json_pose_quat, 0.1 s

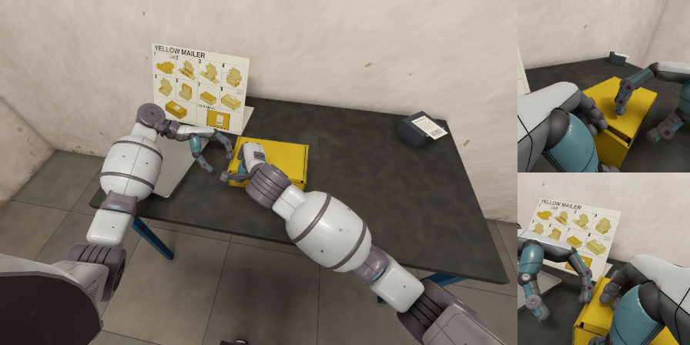R 572 166 893, 19 43 -88, 98 1 22, 55, tips 21 21 153, 30 96 155, 5 97 155. L 597 251 874, -42 -57 -70, -78 63 -4, 61, tips 22 -17 153, 30 -99 155, 6 -99 155. Base. Head 11 54. Camera 123 14 1518, 57 12 -81, 20 -98 0
{"right": {"position": [0.572, 0.166, 0.893], "rotation": [0.078, -0.664, -0.708, -0.228], "gripper": 0.055, "thumb": [0.021, 0.021, 0.153], "index": [0.030, 0.096, 0.155], "middle": [0.005, 0.097, 0.155]}, "left": {"position": [0.597, 0.251, 0.874], "rotation": [0.339, 0.389, -0.837, 0.184], "gripper": 0.061, "thumb": [0.022, -0.017, 0.153], "index": [0.030, -0.099, 0.155], "middle": [0.006, -0.099, 0.155]}, "base": [0.000, 0.000, 0.000], "head": [0.200, 0.950]}

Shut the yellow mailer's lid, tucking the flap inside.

{"right": {"position": [0.570, 0.166, 0.881], "rotation": [0.104, -0.671, -0.704, -0.205], "thumb": [0.021, 0.020, 0.153], "middle": [0.006, 0.093, 0.154]}, "left": {"position": [0.596, 0.249, 0.864], "rotation": [0.345, 0.394, -0.835, 0.167], "gripper": 0.062, "index": [0.026, -0.101, 0.155]}}
